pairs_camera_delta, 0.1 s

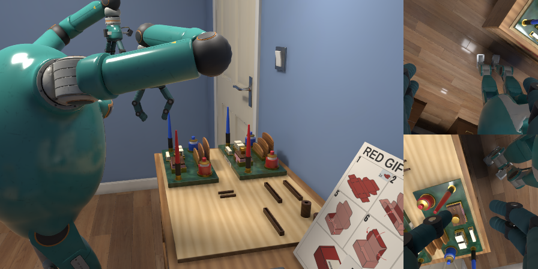R -147 -60 1014, 2 95 30, -100 1 5, 46, tips 0 -32 146, 12 31 146, -12 31 146. L -348 -296 1351, 3 95 30, 63 21 -74, 126, tips 0 75 145, 12 -74 147, -12 -74 147. Base. Camera 507, -3 -95 -31

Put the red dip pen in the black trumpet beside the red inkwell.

done
